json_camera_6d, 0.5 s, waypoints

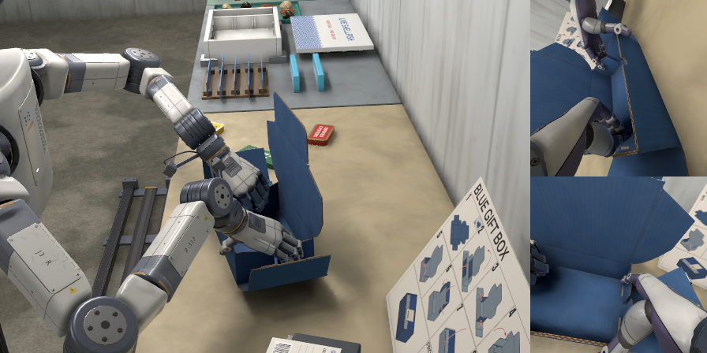R -10 153 1378, -6 64 77, 100 0 7, 96, tips 18 -25 117, 23 116 119, 1 119 119, -13 116 116, -28 112 97. L -30 74 1560, 37 68 64, -59 -35 72, 0, tips 9 -39 123, 20 -45 123, 3 -51 125, -13 -52 122, -31 -51 110. Base. Camera 843, -4 -88 -48
{"right": {"position": [-0.010, 0.153, 1.378], "rotation": [-0.046, -0.768, 0.639, 0.997, 0.002, 0.074], "gripper": 0.096, "thumb": [0.018, -0.025, 0.117], "index": [0.023, 0.116, 0.119], "middle": [0.001, 0.119, 0.119], "ring": [-0.013, 0.116, 0.116], "little": [-0.028, 0.112, 0.097]}, "left": {"position": [-0.030, 0.074, 1.560], "rotation": [-0.714, 0.646, -0.269, -0.593, -0.354, 0.724], "gripper": 0.000, "thumb": [0.009, -0.039, 0.123], "index": [0.020, -0.045, 0.123], "middle": [0.003, -0.051, 0.125], "ring": [-0.013, -0.052, 0.122], "little": [-0.031, -0.051, 0.110]}, "base": [0.000, 0.000, 0.000]}

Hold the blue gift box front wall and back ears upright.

{"right": {"position": [-0.010, 0.159, 1.384], "rotation": [-0.051, -0.770, 0.636, 0.995, 0.018, 0.102], "gripper": 0.096, "thumb": [0.015, -0.021, 0.118], "index": [0.017, 0.115, 0.118], "middle": [0.010, 0.106, 0.122], "ring": [-0.012, 0.116, 0.116], "little": [-0.028, 0.113, 0.095]}, "left": {"position": [-0.029, 0.072, 1.570], "rotation": [-0.741, 0.610, -0.279, -0.579, -0.372, 0.725], "gripper": 0.000, "thumb": [0.011, -0.044, 0.122], "index": [0.020, -0.044, 0.123], "middle": [0.004, -0.050, 0.124], "ring": [-0.013, -0.051, 0.122], "little": [-0.031, -0.052, 0.110]}, "base": [0.000, 0.000, 0.000]}
